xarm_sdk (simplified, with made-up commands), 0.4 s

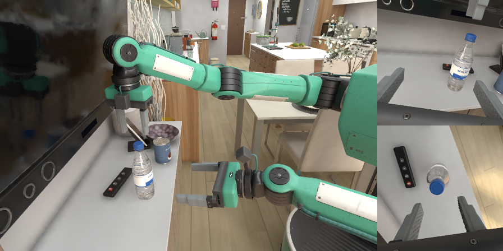R 769 -442 943, -1 -2 -100, -62 79 -1, 55. L 717 -261 849, 58 -80 -17, -81 -59 1, 110. Camera 968 92 1214, -53 -73 -44, -80 60 -3
right.set_servo_cartesian([768.9, -441.6, 943.1, -179.7, -1.1, -141.8])
right.set_gripper_position(425)
left.set_servo_cartesian([717.2, -260.7, 848.8, 178.2, -80.2, -52.2])
left.set_gripper_position(850)

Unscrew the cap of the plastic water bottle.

right.set_servo_cartesian([760.0, -452.8, 899.8, -179.7, -0.9, -141.7])
right.set_gripper_position(356)
left.set_servo_cartesian([717.1, -261.1, 848.7, 178.1, -80.2, -52.2])
